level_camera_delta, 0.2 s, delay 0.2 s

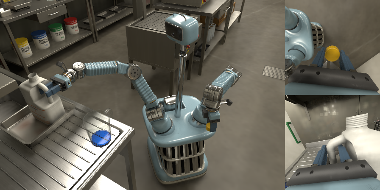R -497 613 806, -53 0 -85, -85 0 53, 38. L 328 832 761, 13 99 1, 5 0 -100, 47. Camera 1704, -2 63 78, 100 4 0

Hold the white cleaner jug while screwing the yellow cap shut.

R499499499500500500500 L500500500500500500490
